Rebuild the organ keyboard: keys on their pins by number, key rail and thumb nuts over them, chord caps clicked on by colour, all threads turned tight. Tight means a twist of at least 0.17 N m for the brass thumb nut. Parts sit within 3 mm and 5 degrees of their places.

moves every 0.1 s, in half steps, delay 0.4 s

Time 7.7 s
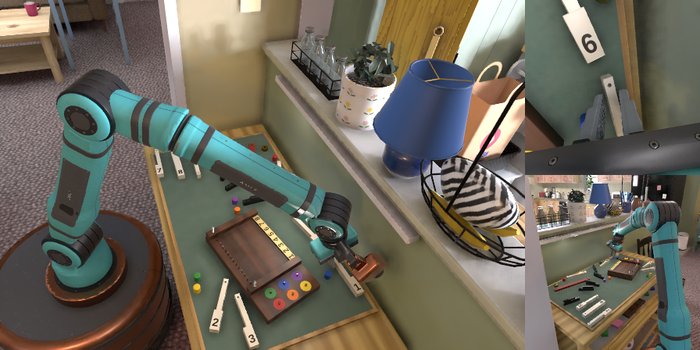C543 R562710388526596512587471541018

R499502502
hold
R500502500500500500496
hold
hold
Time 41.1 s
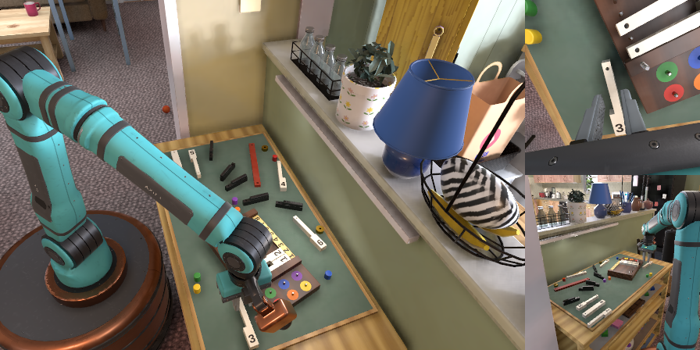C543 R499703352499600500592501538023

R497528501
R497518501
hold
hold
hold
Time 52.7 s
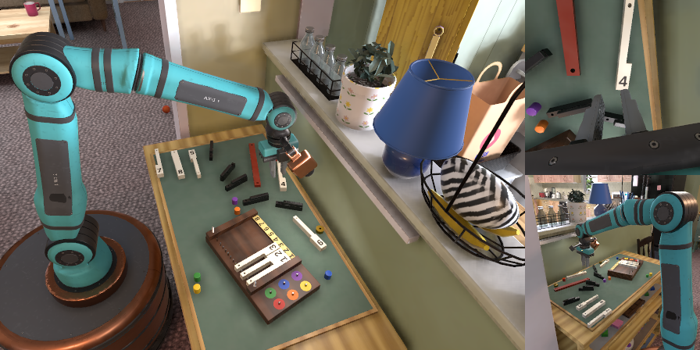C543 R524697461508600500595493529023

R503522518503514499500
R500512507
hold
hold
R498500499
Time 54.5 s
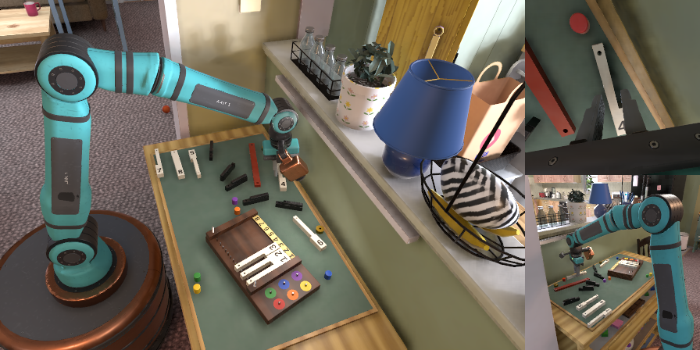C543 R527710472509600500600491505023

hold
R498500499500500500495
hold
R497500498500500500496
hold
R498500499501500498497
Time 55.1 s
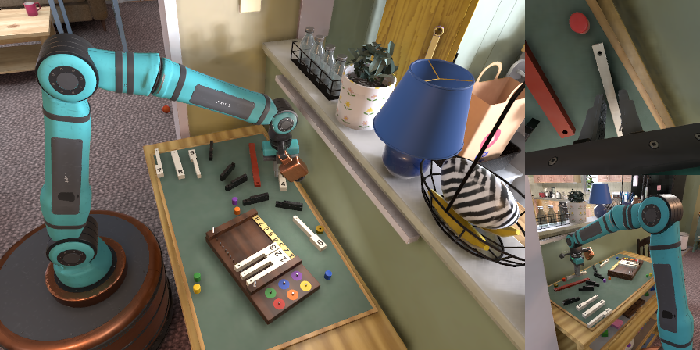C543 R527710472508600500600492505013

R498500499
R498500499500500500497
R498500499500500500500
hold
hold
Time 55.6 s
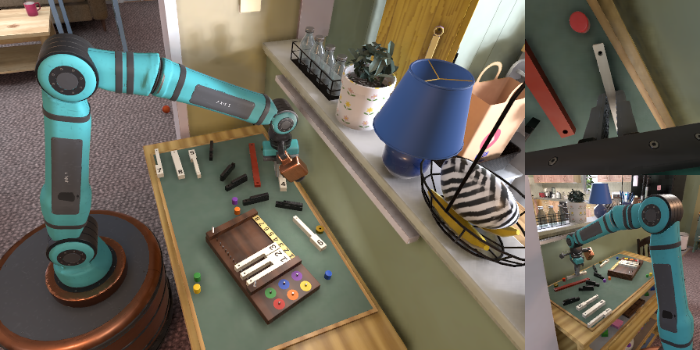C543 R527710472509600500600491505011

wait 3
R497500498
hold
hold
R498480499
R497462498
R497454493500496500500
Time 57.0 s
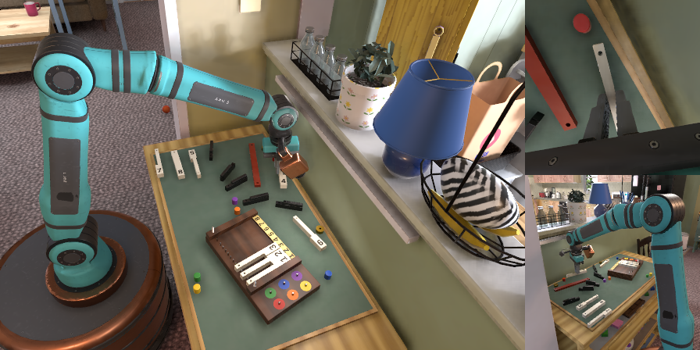C543 R526704471509600500599491506011

R480478434496450502500
R480480434496450502500
R481482435496450502500
R481484432499452502500
R481486432499450502500
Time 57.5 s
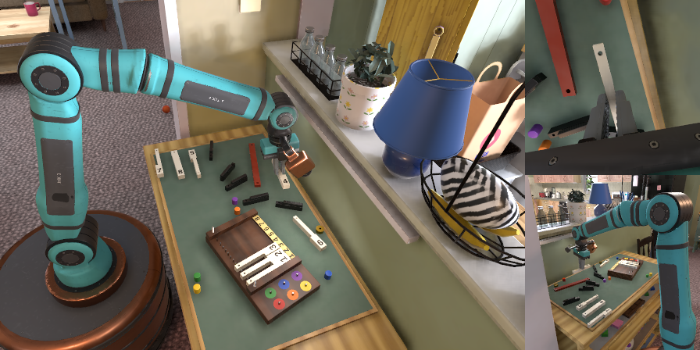C543 R524699462507600502594493532011

R481486432499450502500
R480488434499450502500
R480490434499450502500
R480492434499450502500
R480492434499450502500
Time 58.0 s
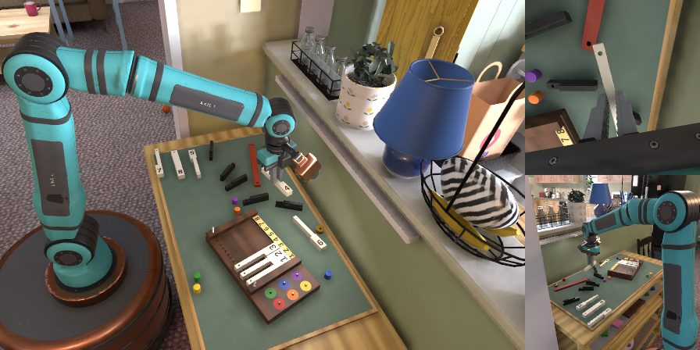C543 R520695448505600502577495564011

R480492434502450501500
R479494435502450501500
R480494434502450501500
R481496435500450500500
R481498435500450500500
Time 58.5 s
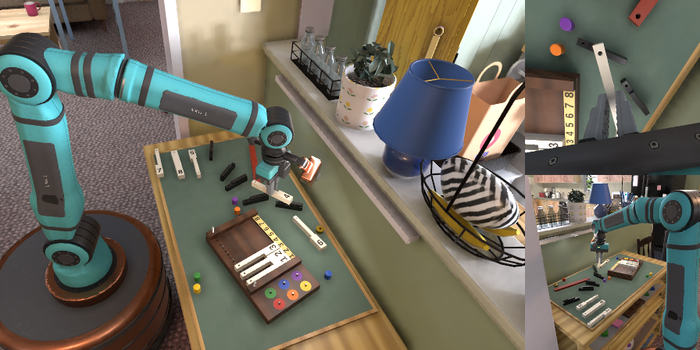C543 R517693434502600503549496587011

R480500434500450500500
R480500434502450501500
R480500434502450501500
R481502435502450501500
R481504435502450501500
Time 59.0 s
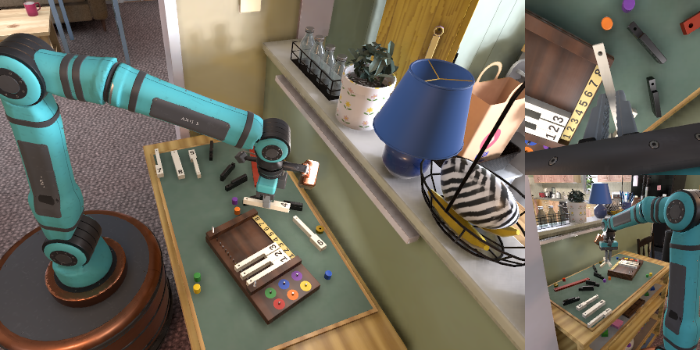C543 R513692420500600505514495599011

R480506434502452501500
R480508434502452501500
R479510435503450499500
R480514436503452499500
R484520446503458499500
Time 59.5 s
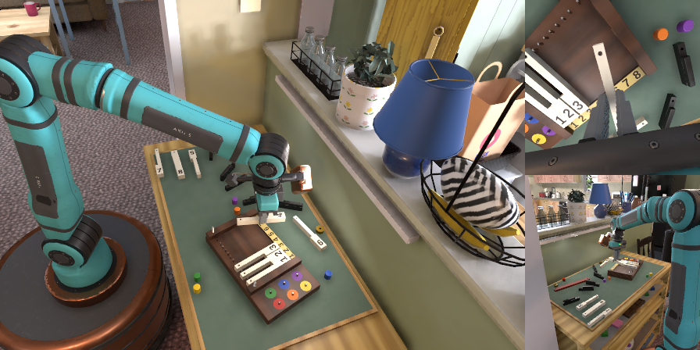C543 R510692406498600506478494597011

R487526457502468501500
R491526476502480501500
R496522488500490500500
R497514498
hold
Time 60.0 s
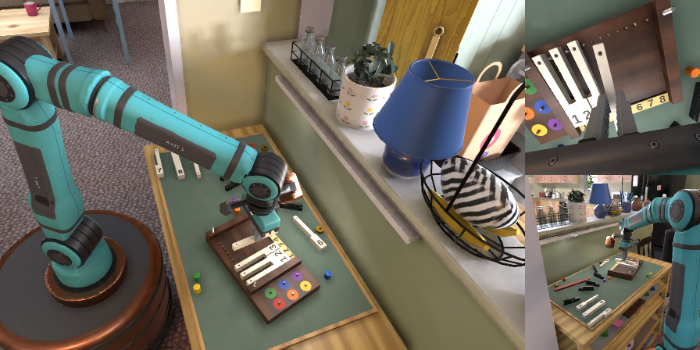C543 R506695393496600507447492584011

R499502502
hold
hold
hold
hold
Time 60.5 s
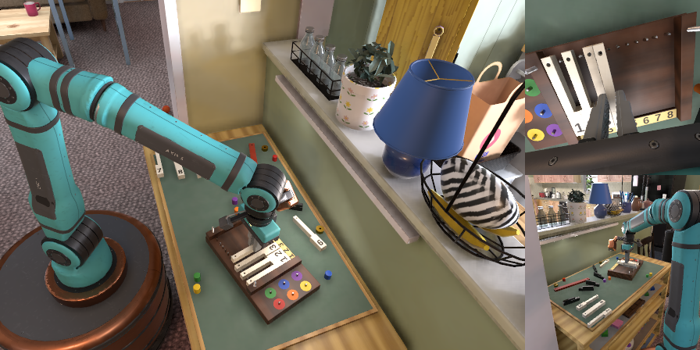C543 R505698391495600507441491581011

hold
R499502502
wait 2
R497508501
R498516499
R499518497
R502514497
R499508497
R498508499
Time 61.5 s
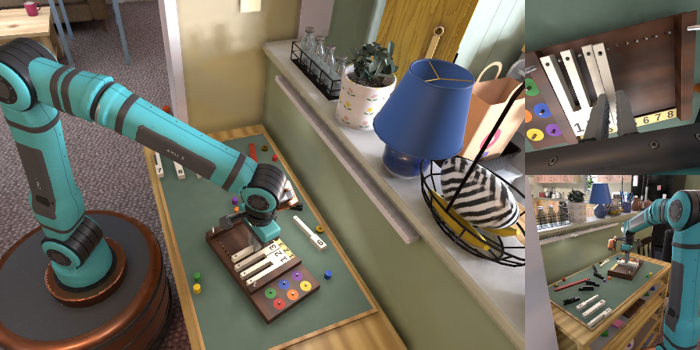C543 R505699391495600507441491581011

R498510499
R500512500
hold
hold
R497502501
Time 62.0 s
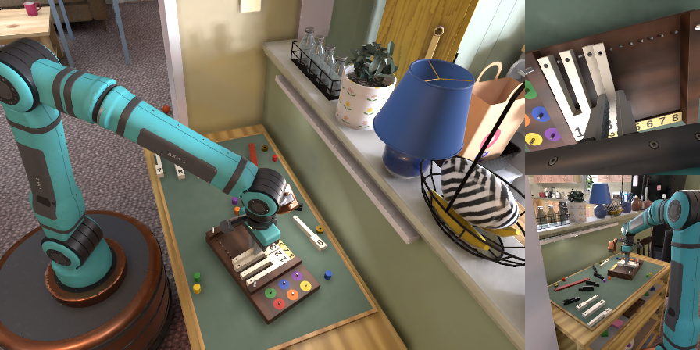C543 R506701390495600507441491581011

hold
hold
hold
R500500500500500500506
hold
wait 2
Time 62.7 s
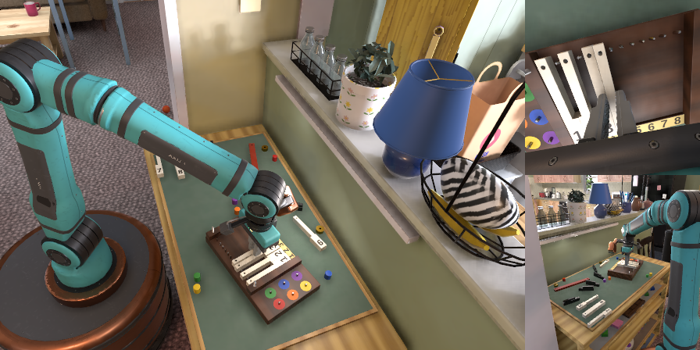C543 R506703390495600507441491581011

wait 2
R497490501
R496480502500498500500
R493476512500494500500
R484480526501490498500
R472484551499480497500
R457482574499470497500
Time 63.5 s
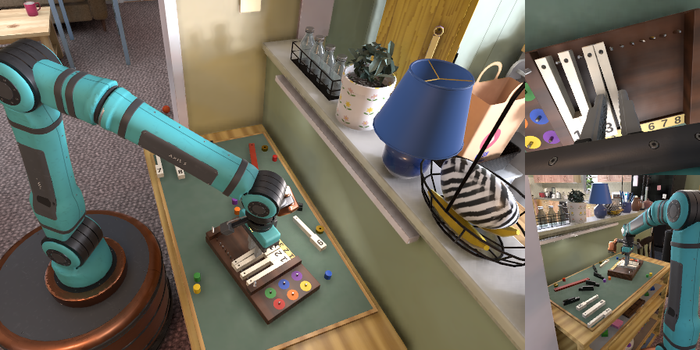C543 R506702390495600507442491581017

R445480598499460497500
R436478613500454496506
R432482620500452496500
R429486623500450496500
R431490624500450496500
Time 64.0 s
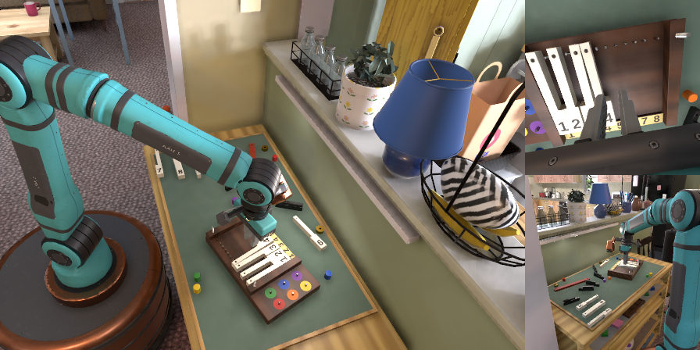C543 R501697399495600506432492572017

R431494624500450496500
R431498624500450496500
R432500623499450497500
R431506624499450497500
R431508624499450497500
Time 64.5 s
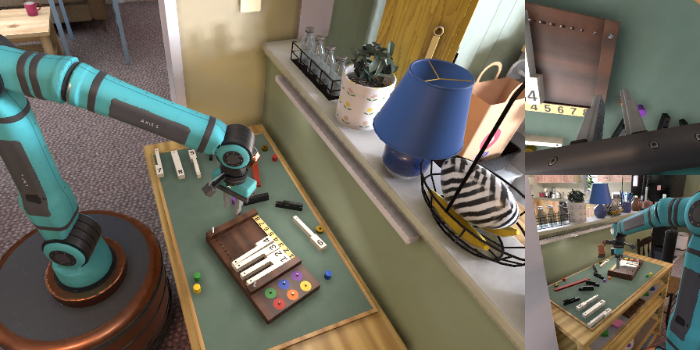C543 R487694424497600504410495544023

R428512625499450497500
R429514623499450497500
R432522623499450497500
R435526618501452498500
R445532602500458500500
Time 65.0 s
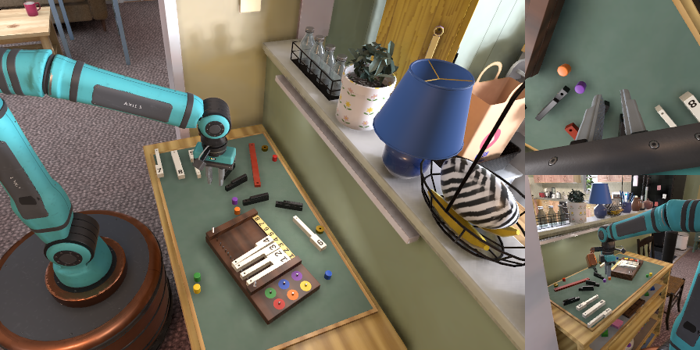C543 R473694449499600501400498509023

R454534582500468500500
R471532555500480500500
R483526532502488501500
R492514514
hold
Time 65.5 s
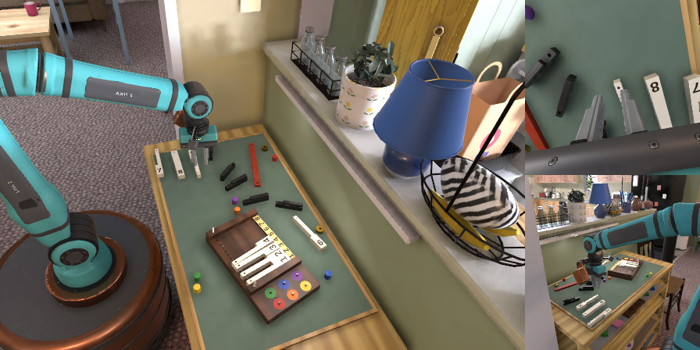C543 R459699473500600500403500475023

hold
hold
R498512499
R499524502
R499536502
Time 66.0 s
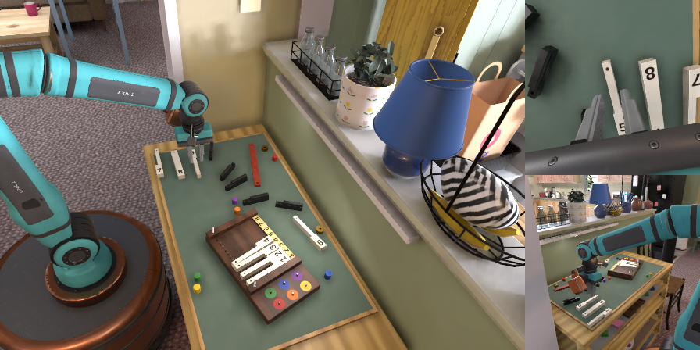C543 R456703478500600500405500468023

R499540502
R497536501
R498528499
R498516499
hold
hold
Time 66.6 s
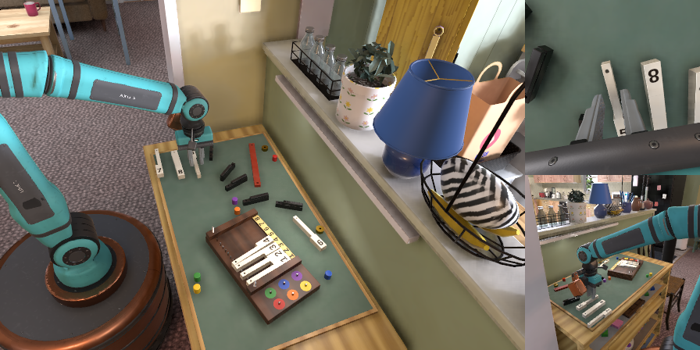C543 R456708479500600500405500468023

R497502501500502500495
hold
R497502501500500500495
hold
R500502500498500499496
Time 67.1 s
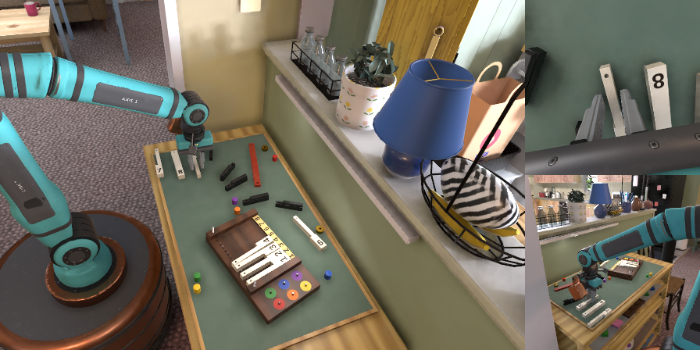C543 R456711478500600500405500468023

hold
R500502500500500500497
hold
R497502501500500500497
hold
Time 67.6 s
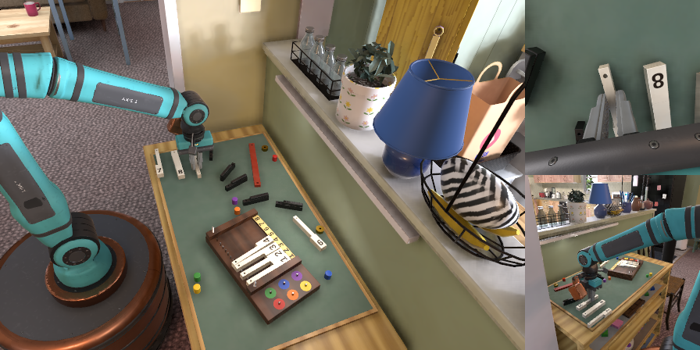C543 R456711478500600500405500469011

hold
hold
hold
hold
R498482499
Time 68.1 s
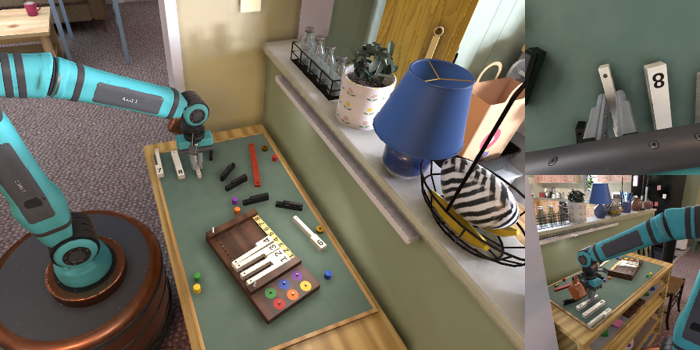C543 R456711479499600500405500469011

R499464497
R504456490501504498500
R508462479500508500500
R520464451500520500500
R534462422500532500500
R545462399500544500500
R551464386498548499500
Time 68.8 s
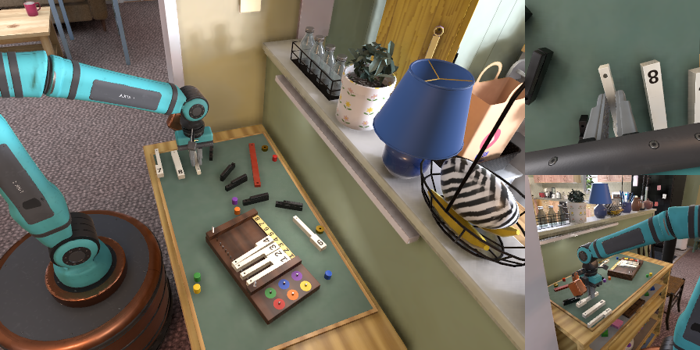C543 R457705477500600500404500470011

R554472381498550499500
R553476378498550499500
R553480378498550499500
R553484378498550499500
R555486379498550499500
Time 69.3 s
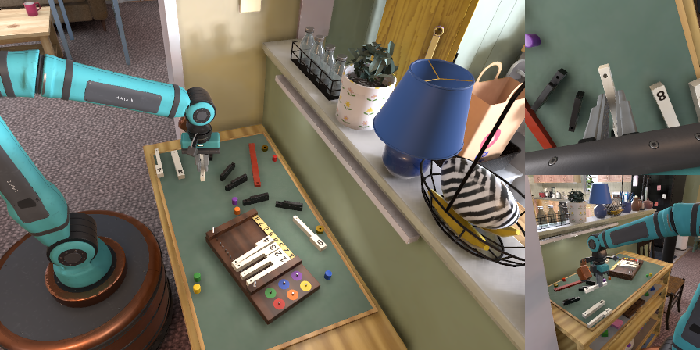C543 R466697458500600501400500498011

R555490379498552499500
R555494379497552501500
R554498376497552501500
R554502376497550501500
R553506378498550499500
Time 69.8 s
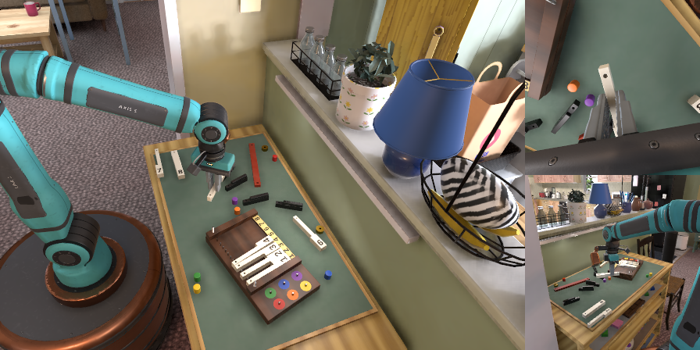C543 R478693433500600501406499534011

R553510378498550499500
R553516382498548499500
R545524399498542499500
R535530423498532499500
R521530454
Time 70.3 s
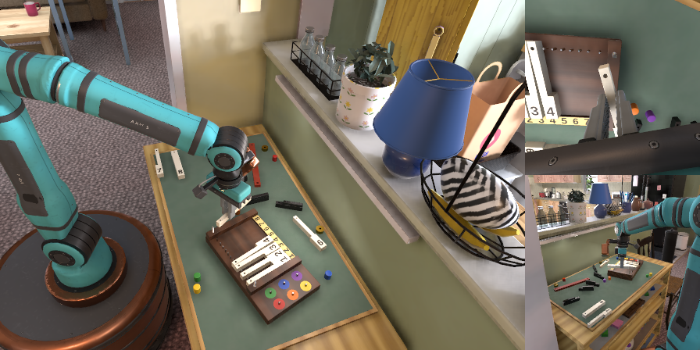C543 R489693408500600501425499566011

R509524477497508501500
R501514494
hold
R499504502
hold
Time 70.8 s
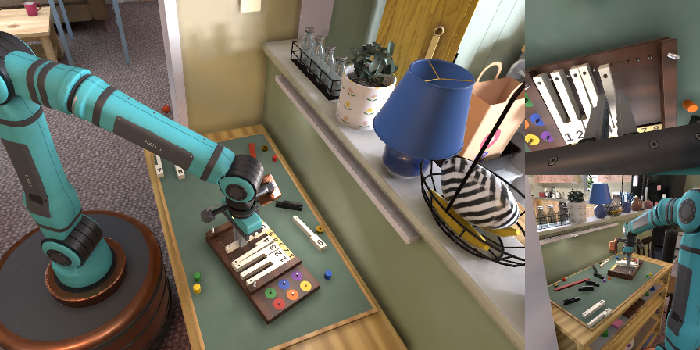C543 R497699392500600501441499580011

hold
hold
R497508501
R497514501501498498500
R499516497501500498500
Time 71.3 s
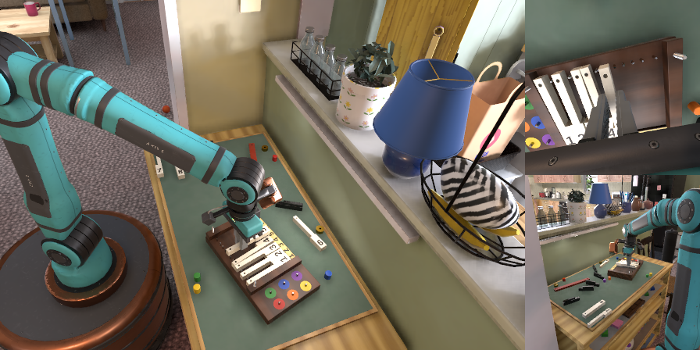C543 R497699392499600500441500581011

R502512497
R502510497500502500500
R501514498
R498520499499502502500
R498526499
R498528499
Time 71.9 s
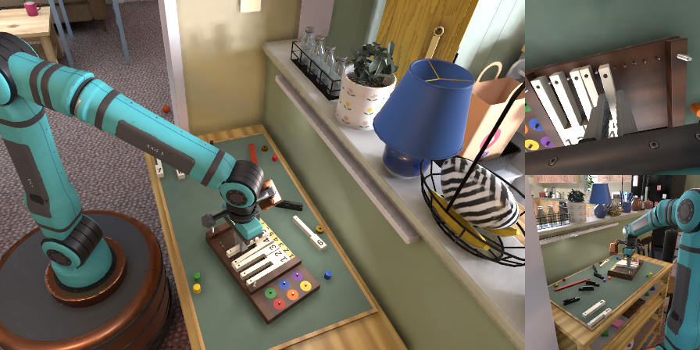C543 R497701392501600501441500581011

R498528499
R500528500
hold
hold
R502514501
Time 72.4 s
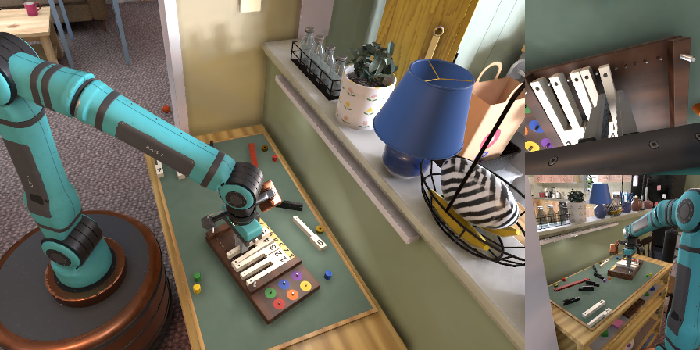C543 R497703392501600501441500581011

R502508501
R501496503498500503500
R501486503497500505500
R500480504491498511500
R497480505489498514500
R497488505489498514500
R496494502490498513500
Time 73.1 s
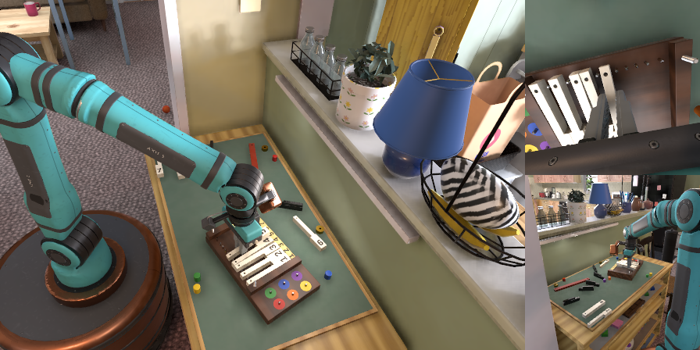C543 R497703392499600501441499581011

hold
hold
hold
R497510505499502502500
R496516507498504503500
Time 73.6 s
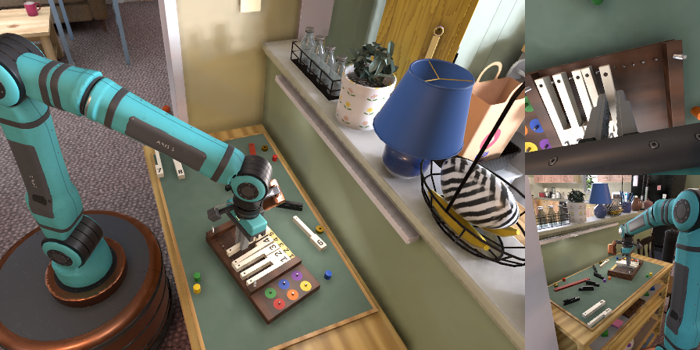C543 R497700392490599493440499580011

R496518507
hold
R498504499
R500502496
R502500492
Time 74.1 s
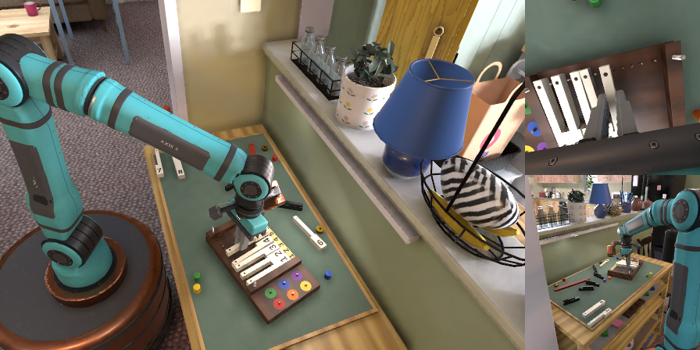C543 R496702393488599492442499581011

R504502493
R503504495
R501508498
R498512499
R498516499
